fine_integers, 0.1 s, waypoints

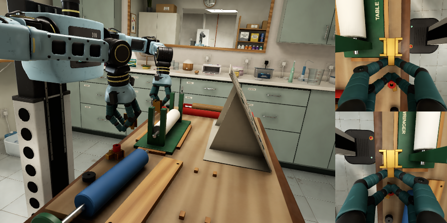R 370 -184 100, 4 20 -98, 100 3 4, 7, tips 19 -12 130, 19 11 130, -19 5 130, -19 -4 130. L 369 182 84, 4 -20 -98, -100 1 -4, 7, tips 19 12 129, 19 -11 130, -19 -4 130, -19 5 130. Base. Camera 666 -779 340, -25 93 -28, 96 28 6
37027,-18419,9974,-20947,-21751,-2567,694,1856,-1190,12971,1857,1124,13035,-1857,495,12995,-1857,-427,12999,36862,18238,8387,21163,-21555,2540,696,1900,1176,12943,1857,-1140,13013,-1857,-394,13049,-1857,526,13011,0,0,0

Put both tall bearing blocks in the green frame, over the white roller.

37325,-18380,18831,-20892,-21729,-2557,0,1865,1490,11351,1857,-2797,10148,-1857,-3123,9949,-1857,3169,9876,36991,18255,16147,21130,-21520,2560,0,1912,-1415,11449,1857,2681,10157,-1857,3397,9739,-1857,-3162,9890,-22,-70,1
